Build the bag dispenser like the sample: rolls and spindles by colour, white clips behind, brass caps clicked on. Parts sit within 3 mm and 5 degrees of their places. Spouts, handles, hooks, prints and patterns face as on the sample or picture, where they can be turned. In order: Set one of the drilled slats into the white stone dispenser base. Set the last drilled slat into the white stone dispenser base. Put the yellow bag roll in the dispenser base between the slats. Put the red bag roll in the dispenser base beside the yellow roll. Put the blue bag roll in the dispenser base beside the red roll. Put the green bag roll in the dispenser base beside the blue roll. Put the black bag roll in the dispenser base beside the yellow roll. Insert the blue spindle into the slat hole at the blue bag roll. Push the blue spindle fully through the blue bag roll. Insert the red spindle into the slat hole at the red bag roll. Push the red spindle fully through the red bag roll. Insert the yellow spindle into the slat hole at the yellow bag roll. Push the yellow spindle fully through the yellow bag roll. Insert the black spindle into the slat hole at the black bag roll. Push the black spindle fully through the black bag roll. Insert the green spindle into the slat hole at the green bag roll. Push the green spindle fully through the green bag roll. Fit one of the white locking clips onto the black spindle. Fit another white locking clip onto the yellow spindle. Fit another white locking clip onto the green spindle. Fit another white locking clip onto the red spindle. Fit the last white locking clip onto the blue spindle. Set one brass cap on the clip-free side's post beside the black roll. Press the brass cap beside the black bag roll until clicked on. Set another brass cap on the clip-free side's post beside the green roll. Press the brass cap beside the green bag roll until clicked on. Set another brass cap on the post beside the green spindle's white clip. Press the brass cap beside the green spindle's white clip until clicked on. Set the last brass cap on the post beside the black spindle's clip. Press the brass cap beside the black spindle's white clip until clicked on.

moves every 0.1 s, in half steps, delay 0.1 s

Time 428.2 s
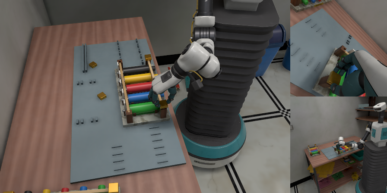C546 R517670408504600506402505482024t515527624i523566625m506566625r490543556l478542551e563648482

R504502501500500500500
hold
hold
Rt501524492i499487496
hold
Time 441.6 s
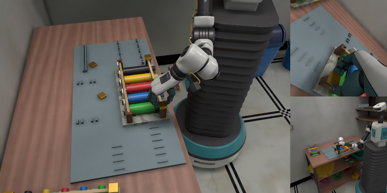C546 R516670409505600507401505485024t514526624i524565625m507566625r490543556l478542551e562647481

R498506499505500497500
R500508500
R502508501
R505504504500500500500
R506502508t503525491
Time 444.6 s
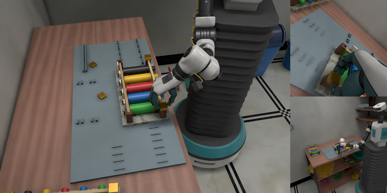C546 R516672410500600501401501485031t515524624i524570625m506570625r490543556l478542551e565650485

R516476500i500501500r500499502l500499501
R527482499i500501500r500497503l500499504
R534490500r500498506l500499503
R531498503t500499501r500499504l501499505
R522508505l500500503
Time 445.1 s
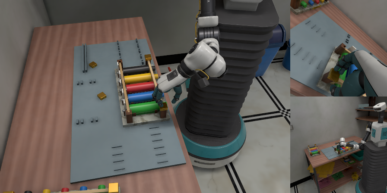C546 R522669409500600501401500485033t515523624i524571625m506571625r490540561l478540555e570649484

R510514503r500500502l500500503
R506516502r500500502
R506520502r500500502
R506526502m500501501r500500502l501500501
R506532502r500500502
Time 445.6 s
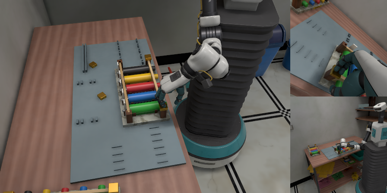C546 R523671410499600499401498486033t515522625i524570625m506570624r490540564l478540558e571649485

R507534504i500502501m500502502
R507536504l500499501
R507538504m500503502
Rm500504502
Ri500503502
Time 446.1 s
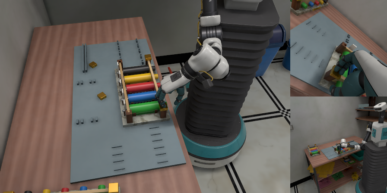C546 R523671410497600498401496486033t515522625i523570625m506569624r490540566l478539560e572650486

Ri500504502m500505503
hold
R506530502m501505503
R503518503i500505502m501506503
R502504501
R502490501i500504501
R500476500
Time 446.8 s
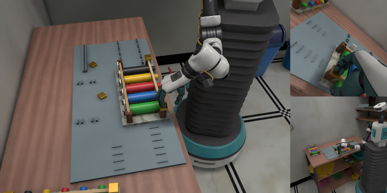C546 R523671410499600500401499485035t515522625i524572626m506572626r490540566l478539560e571649485

R500460500i500501500
R499458489i500498499m500498499
R499470467i500497499m500496498
R496484462
R497494476
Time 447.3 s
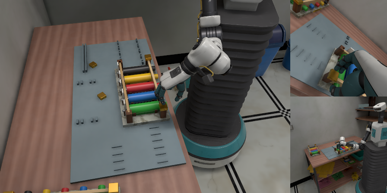C546 R522664405500600501401500485035t515522625i524572626m507572626r490540566l478539560e569645479

hold
R503496503
hold
hold
hold
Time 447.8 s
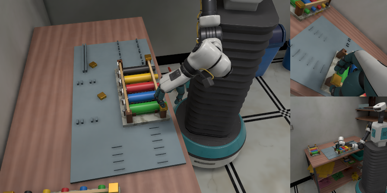C546 R522664404500600501401500485035t515522625i524571626m507572626r490540566l478539560e569645478

R503500500
hold
hold
hold
B500497496
B499487484
